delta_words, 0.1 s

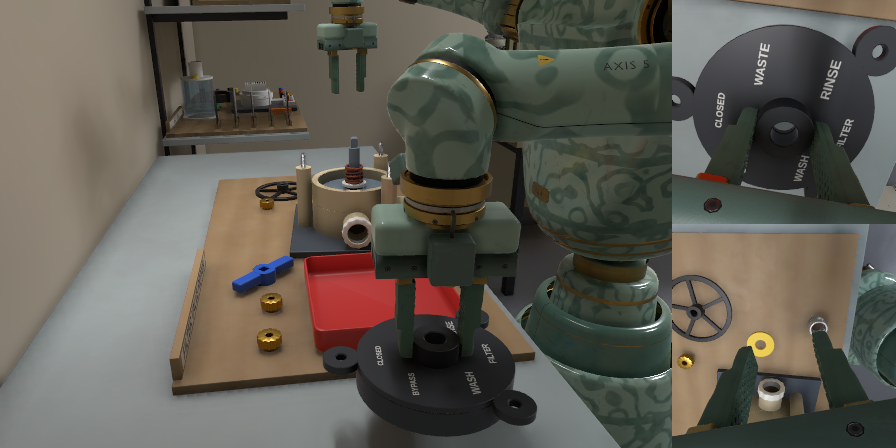R 22 152 1131, 0 100 1, 93 -1 36, 44. L 83 273 404, 0 100 1, 100 0 1, 41. Base. Camera 372, -1 37 93, 100 2 0

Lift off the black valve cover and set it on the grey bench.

R right 0 L right 2 down 34 near 12 tipaway 0 close 10
